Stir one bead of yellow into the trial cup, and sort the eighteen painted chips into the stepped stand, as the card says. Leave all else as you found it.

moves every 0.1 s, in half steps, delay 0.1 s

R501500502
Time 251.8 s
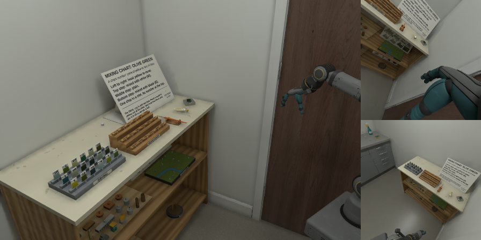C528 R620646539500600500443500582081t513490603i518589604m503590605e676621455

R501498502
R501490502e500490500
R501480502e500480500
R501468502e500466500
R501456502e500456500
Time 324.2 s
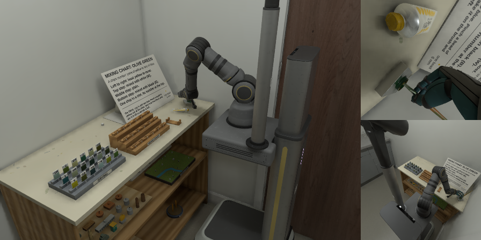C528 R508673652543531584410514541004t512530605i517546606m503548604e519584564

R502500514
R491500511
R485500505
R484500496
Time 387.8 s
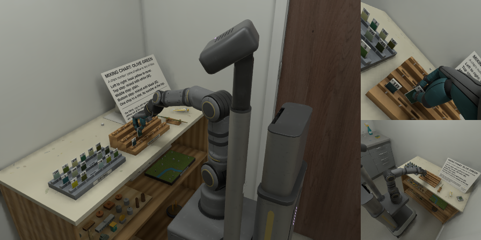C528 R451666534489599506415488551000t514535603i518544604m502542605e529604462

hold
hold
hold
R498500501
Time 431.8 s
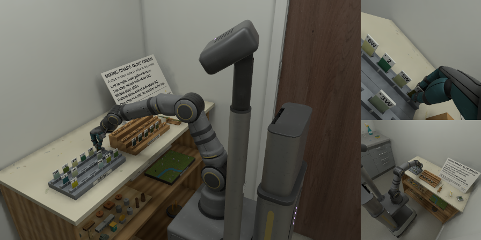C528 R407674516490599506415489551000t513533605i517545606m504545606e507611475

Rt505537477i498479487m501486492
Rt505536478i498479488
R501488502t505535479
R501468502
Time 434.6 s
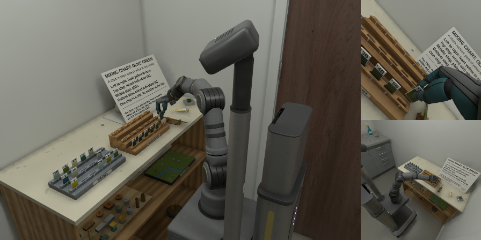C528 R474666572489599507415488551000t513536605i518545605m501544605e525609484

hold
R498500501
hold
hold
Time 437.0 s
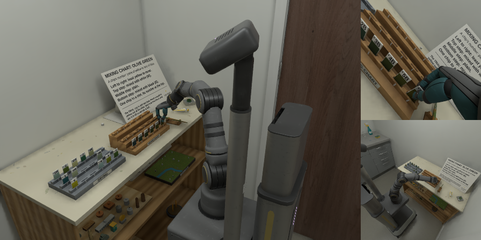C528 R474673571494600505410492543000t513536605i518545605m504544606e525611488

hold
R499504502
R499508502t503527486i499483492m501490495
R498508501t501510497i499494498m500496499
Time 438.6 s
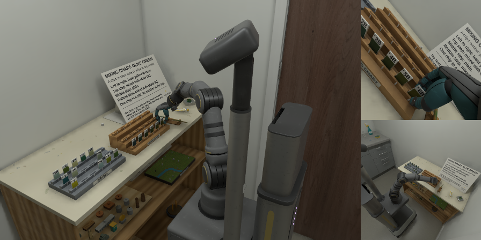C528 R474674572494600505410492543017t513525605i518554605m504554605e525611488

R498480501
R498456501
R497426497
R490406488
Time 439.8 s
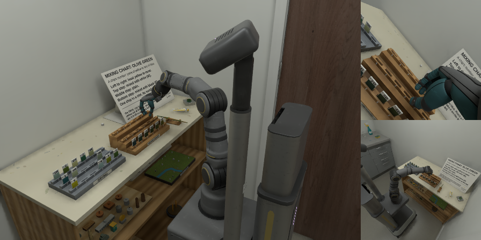C528 R455654548493600505411491545017t513525605i518554605m504554605e526605470

R412512385
R412512385498502501500
R412510385
R411510385499502502500
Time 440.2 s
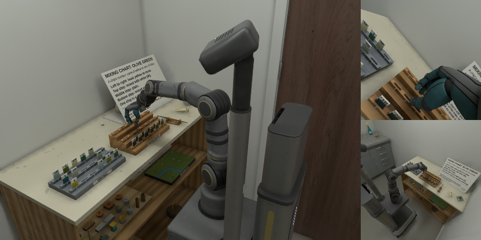C528 R443655531493600505412491546017t513525605i518554605m504554605e526605465

R411510385501502502500
R411510385501502502500
R412510385501502502500
R412510385499502502500
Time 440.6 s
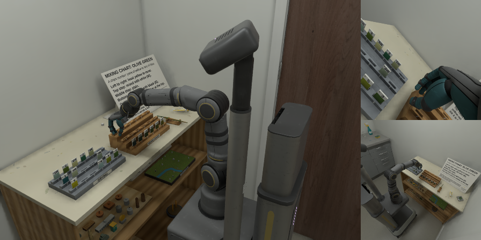C528 R427657511492600505412491547017t513525605i518554605m504554605e524605464

R412510385499504502500
R411510385
R411510385
R412510385501502502500
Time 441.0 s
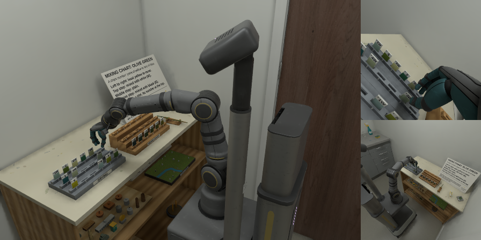C528 R412659492492600505413491549017t513525605i518554605m504554605e516607467

R414510388501502504500e421528516
R417510392501504504500
R428512407
R440514420
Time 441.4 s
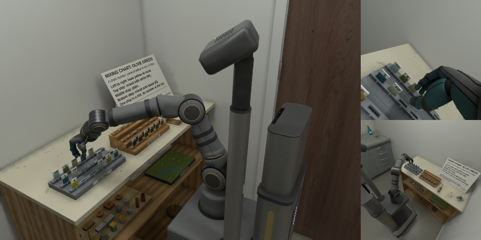C528 R398661474491599506414489550017t513525605i518554605m504554605e503612469

R454518439
R465522454
R477518472
hold
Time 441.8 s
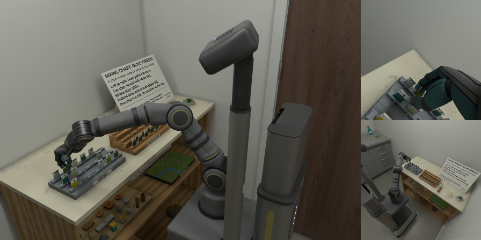C528 R391664464491599506414489551017t513525605i518554605m504554605e495616467

R497504497
hold
hold
hold
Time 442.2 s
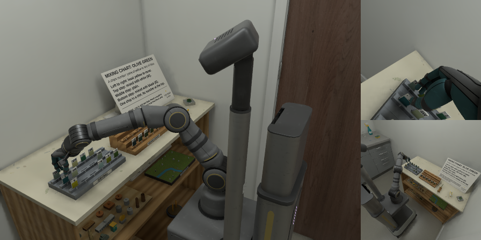C528 R390665462491599506414489551017t513525605i518554605m504554605e494616467

hold
R503498503
hold
hold
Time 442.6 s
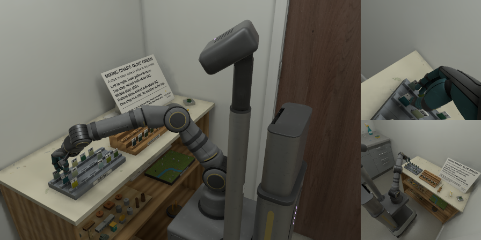C528 R390665462490599506414489550017t513525605i518554605m504554605e495616467

hold
R501518502
R499536502
R499550502
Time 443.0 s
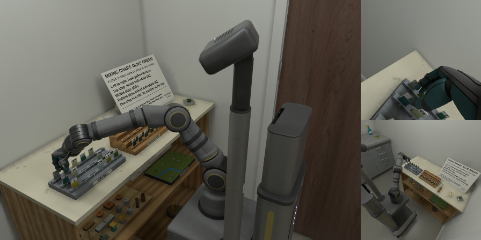C528 R390666463490599506414489551017t513525605i518554605m504554605e494616467

R499548502
R500534500
hold
R501506502
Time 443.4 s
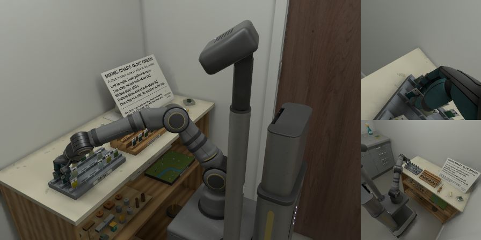C528 R390673463491599506414489550017t513525605i518554605m504554605e494617467

Rt500504500i500497500m500497500
Rt500506500i500495500m500495500
Ri500494500m500495500
Rt500506500i500494500m500494500
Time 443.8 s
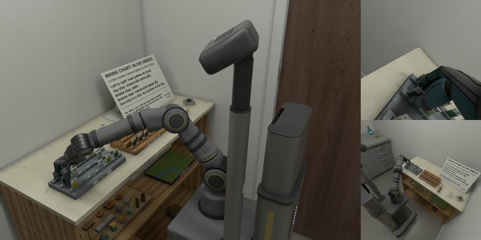C528 R390674463490599506414489550010t513528605i518550606m504550606e493617467

Rt500506500i500494500m500494500
Rt500506500i500494500m500494500
Rt500504499i500496499m500498499
Rt501517493i499489495m500495497
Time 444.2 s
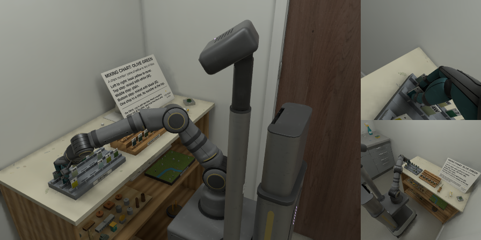C528 R390674463490599506414489550000t513533605i518545606m504545606e494617467

Rt503529484i498482490m500491494
Rt505534479i497478487m500489493
Rt505532480
Rt505532480i498477487m502488493
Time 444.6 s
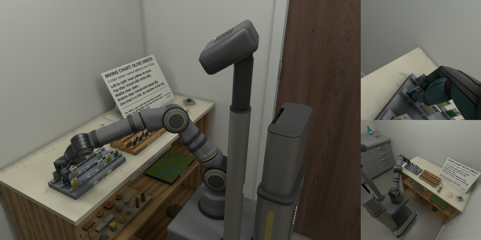C528 R390674463491599506414489550000t513536604i518544605m501544605e493617467

hold
R501488502
R501470502
R501444502
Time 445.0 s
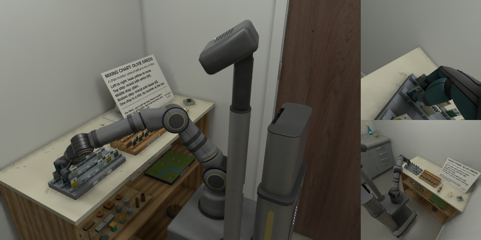C528 R390673463491599506414489551000t513536604i517544605m503544605e494617467

R501418502
R507398510
R518388526
R535402552
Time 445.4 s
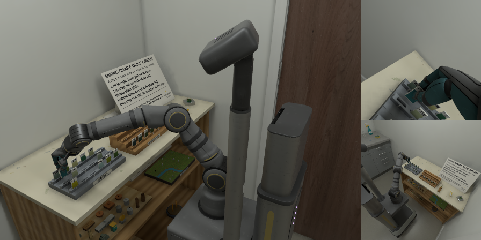C528 R390660463490599506414489551000t513536604i517544605m503544605e496615467

R552430580
R566464601
R574492611
R575508615500502500500
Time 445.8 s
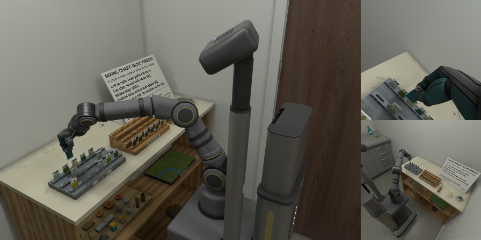C528 R398649475490599506414489550000t513536604i517544605m503544605e507610469

R575516617
R575518617
R576516619
R578516618
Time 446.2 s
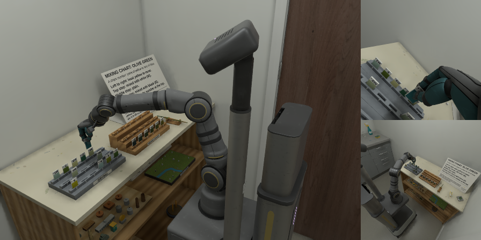C528 R410652494490599506415488551000t513536604i517544605m503544605e517606467

R575516617500500500500
R575518617
R575518615
R570518606
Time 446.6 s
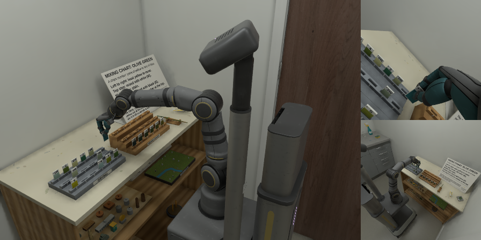C528 R423655513490599506415488551000t513536604i517544605m503544605e522605466

R560518593
R547520573
R536526558
R527524540
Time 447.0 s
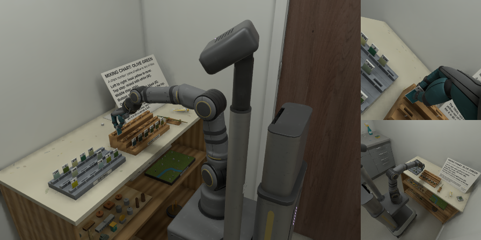C528 R432658527490599506415488551000t513536604i517544605m503544605e523605468

hold
hold
R501502504
Rt504532481i498476486m501488494
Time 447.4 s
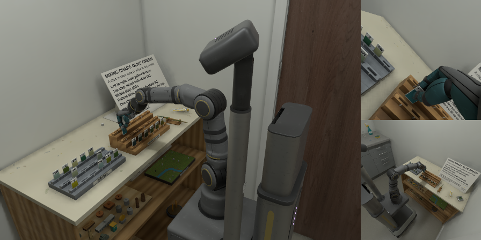C528 R435660531490599506415488551000t513536604i517544605m503544605e523605468

hold
hold
hold
R499500498
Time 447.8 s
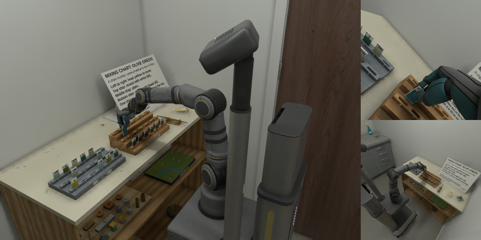C528 R435660531490599506415488551000t512535604i518544605m501544605e523605469

hold
R498500499
hold
hold
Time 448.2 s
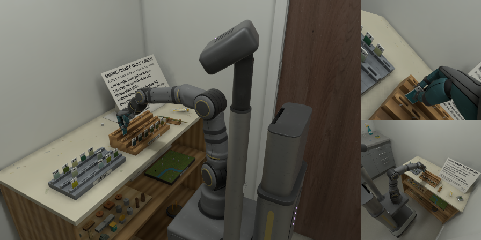C528 R435660531490599506415488551000t512535604i518544605m501544605e523605468

hold
R500510500501496504500
R501518502502492508500
R501522502m503488493
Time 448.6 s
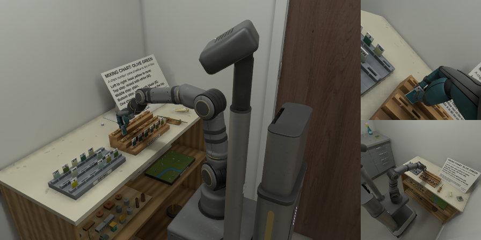C528 R434661530489599506414487550000t512535604i518544605m501544605e524605468

R501520502502496506500
R501518502
R501516502
R501516502
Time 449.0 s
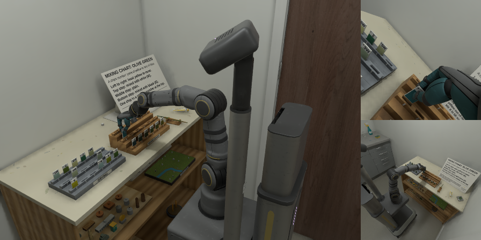C528 R434664531486599507413484548000t513535604i518544605m506544605e524605469

R501518502
R500514500
hold
hold
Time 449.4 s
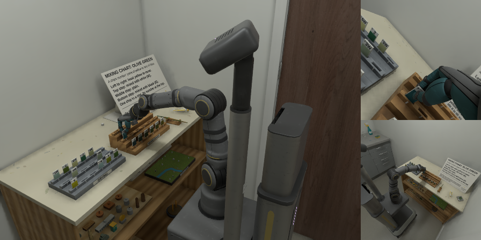C528 R434667531486599507414484548000t513535604i518544605m506544605e523605469

hold
R500506500
R500510500t503525487i498482491m498490495
Rt501509497i499494498m499497499
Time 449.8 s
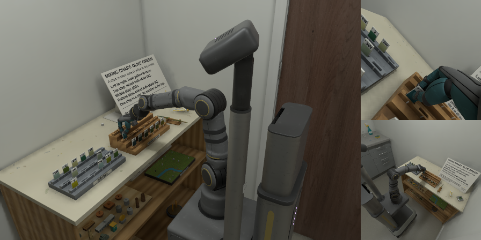C528 R434667531486599507414484548000t513535604i518544605m506544605e523605469

R499506502t500499500i500501500m501500500
Rt500499500i500501500m502501500
Rt500499500i500501500m501502500
Rt500498499i500502499m501503499
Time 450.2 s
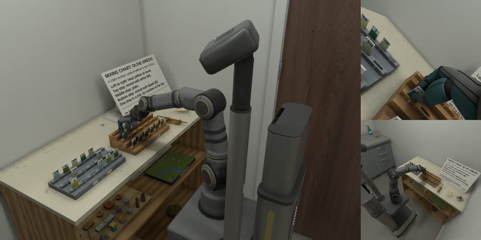C528 R434668531486599507414484548000t513533605i518546606m505546606e523605469

R500500500t500494499i500505499m501506499
Rt500491500i500509499m500507500
Rt500493500i500507500m498505500
hold
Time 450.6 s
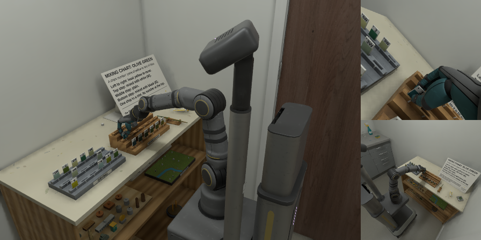C528 R434668531486599507414484548013t513527604i518552605m506552605e523605469

Rt500499500i500500501
hold
hold
R501480502
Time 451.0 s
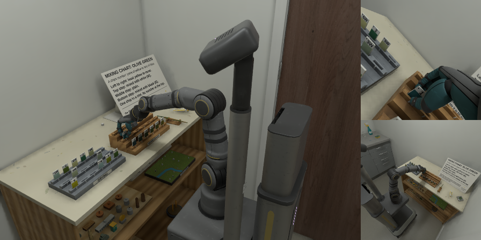C528 R434668531486599507414484548016t513524604i518554606m504553605e523605469

R500460500
R498432499
R489414493
R470412476
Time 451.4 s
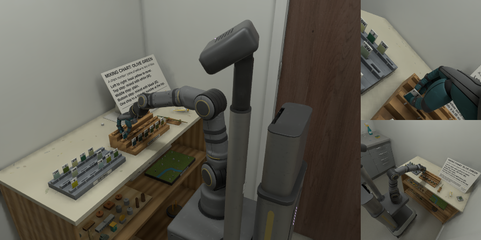C528 R434662530486599507414484548016t513524604i518553606m504553605e524605468

R446424454499502498500
R423460434499502496500
R409496421
R401522415499502496500
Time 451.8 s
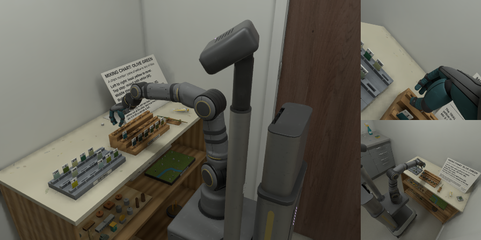C528 R426651523487599507414486548016t513524604i518553606m504553605e521606469

R398534414499502498500
R398538414499504498500e438520529
R403540417498504499500
R415538426
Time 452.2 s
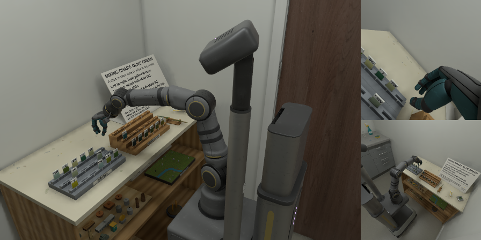C528 R410656509490599506414488550016t513524604i518553606m504553605e512609473

R429536438498502499500
R446536454
R460534466500500500500
R475526480
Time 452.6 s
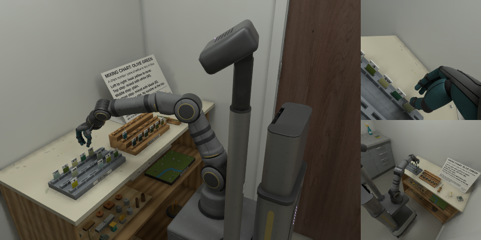C528 R398662499491599505415489551016t513524604i518553606m504553605e503612475

hold
hold
hold
hold
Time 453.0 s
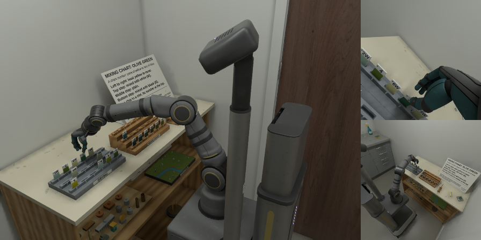C528 R396665497490599506415489551016t513524604i518553606m504553605e502613475

hold
hold
R502498501
hold
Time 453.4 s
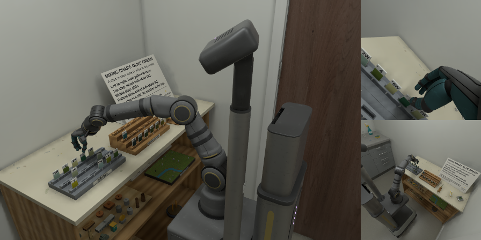C528 R396665497490599506415489551016t513524604i518553606m504553605e502613475

hold
hold
R501518502
R501536502
